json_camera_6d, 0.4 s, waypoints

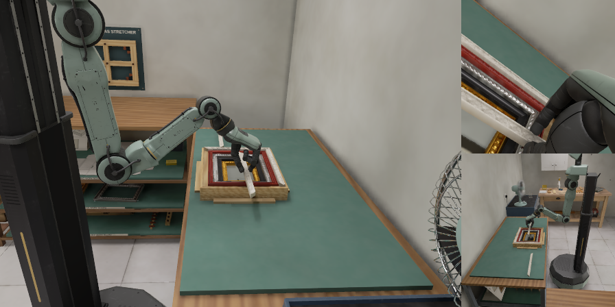R 57 51 1145, 2 92 40, 100 -4 4, 4, tips 20 39 148, 22 70 150, 8 54 75, -13 52 68. Base. Camera 614, 4 -92 -40
{"arm": {"position": [0.057, 0.051, 1.145], "rotation": [-0.053, -0.396, 0.917, 0.998, -0.043, 0.039], "gripper": 0.004, "thumb": [0.020, 0.039, 0.148], "index": [0.022, 0.070, 0.150], "middle": [0.008, 0.054, 0.075], "ring": [-0.013, 0.052, 0.068]}, "base": [0.000, 0.000, 0.000]}

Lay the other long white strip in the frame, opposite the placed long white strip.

{"arm": {"position": [-0.054, 0.019, 1.213], "rotation": [-0.034, -0.403, 0.915, 0.999, -0.030, 0.023], "gripper": 0.000, "thumb": [0.022, 0.055, 0.143], "index": [0.024, 0.053, 0.144], "middle": [0.008, 0.053, 0.076], "ring": [-0.013, 0.052, 0.068]}, "base": [0.000, 0.000, 0.000]}
